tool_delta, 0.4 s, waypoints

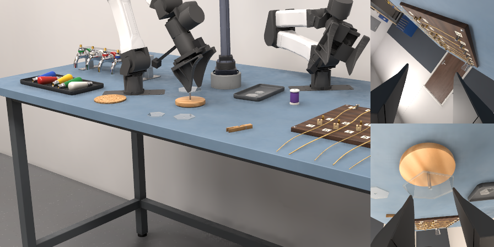R 11 405 1771, 44 87 -22, 45 0 89, 65. L 424 351 1727, -4 30 -95, 91 41 9, 75. Camera 461, -1 28 96, 100 3 0

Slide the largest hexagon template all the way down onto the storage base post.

R502500503501500500496
